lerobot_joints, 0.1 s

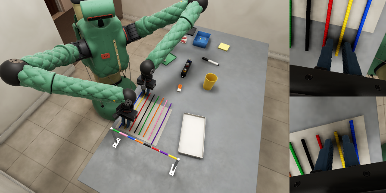R joints -51 146 54 111 103 -78 122, 740 -165 823, 14 -22 -96, -83 -56 0, 19. L joints 134 32 -124 124 -64 60 19, 599 49 822, 6 -9 -99, -83 -55 0, 19. Torso joints 357. Camera 1195 -302 1728, -51 30 -81, 50 87 0
{"right_j1.pos": -50.8, "right_j2.pos": 145.9, "right_j3.pos": 54.3, "right_j4.pos": 110.6, "right_j5.pos": 103.1, "right_j6.pos": -77.7, "right_j7.pos": 121.7, "right_grip.pos": 17, "left_j1.pos": 134.3, "left_j2.pos": 32.4, "left_j3.pos": -124.0, "left_j4.pos": 124.5, "left_j5.pos": -64.3, "left_j6.pos": 59.9, "left_j7.pos": 19.5, "left_grip.pos": 17, "t1.pos": 357.0}

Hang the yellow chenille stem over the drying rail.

{"right_j1.pos": -51.1, "right_j2.pos": 146.0, "right_j3.pos": 54.0, "right_j4.pos": 110.7, "right_j5.pos": 102.7, "right_j6.pos": -77.2, "right_j7.pos": 122.0, "right_grip.pos": 17, "left_j1.pos": 133.9, "left_j2.pos": 32.2, "left_j3.pos": -124.2, "left_j4.pos": 124.7, "left_j5.pos": -64.9, "left_j6.pos": 59.4, "left_j7.pos": 19.9, "left_grip.pos": 17, "t1.pos": 357.0}
